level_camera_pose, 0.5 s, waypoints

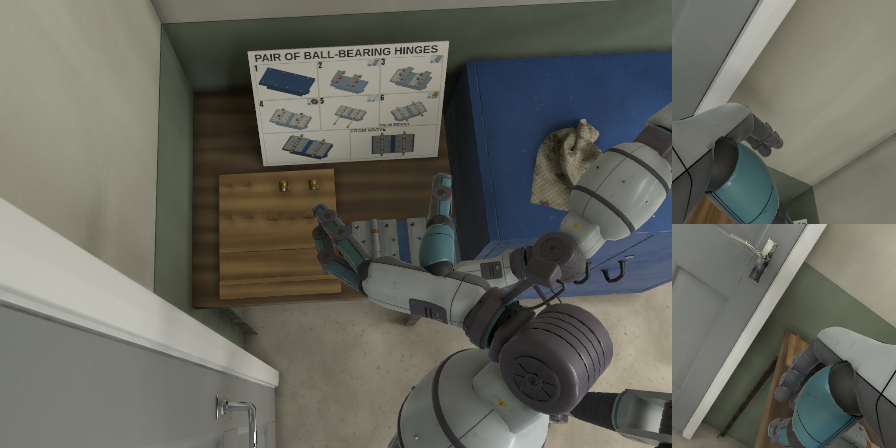R 243 1317 245, -33 94 -2, -94 -33 -5, 22, tips 21 36 153, 30 79 155, 5 79 155. L 53 678 228, -18 37 91, 96 -15 24, 119, tips 21 14 152, 30 -130 154, 6 -130 154. Base. Camera 1385, 0 96 29, 100 0 0
R561829311467594498406467495022t500500500i500500500m500500500 L513670307482537591596485524119t500500500i500500500m500500500 B500500500

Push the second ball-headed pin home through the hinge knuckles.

R561822309467594498406467495023i500501500m501500500 L513669307482537591596486524119
